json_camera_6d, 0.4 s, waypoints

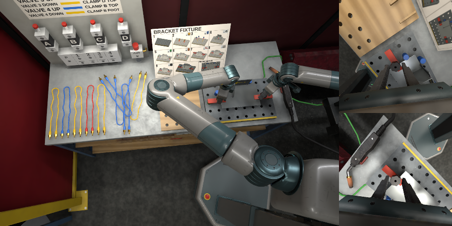R 529 -104 1218, -1 29 96, -76 62 -20, 46. L 279 -84 1198, 7 32 95, 31 -91 28, 46. Base. Camera 1199, 2 -29 -96
{"right": {"position": [0.529, -0.104, 1.218], "rotation": [0.652, 0.727, -0.215, -0.758, 0.621, -0.200], "gripper": 0.046}, "left": {"position": [0.279, -0.084, 1.198], "rotation": [-0.948, -0.275, 0.159, 0.310, -0.907, 0.284], "gripper": 0.046}, "base": [0.000, 0.000, 0.000]}

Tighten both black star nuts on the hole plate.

{"right": {"position": [0.529, -0.104, 1.218], "rotation": [0.652, 0.727, -0.215, -0.758, 0.621, -0.200], "gripper": 0.046}, "left": {"position": [0.280, -0.083, 1.201], "rotation": [-0.948, -0.274, 0.159, 0.310, -0.907, 0.285], "gripper": 0.047}, "base": [0.000, 0.000, 0.000]}
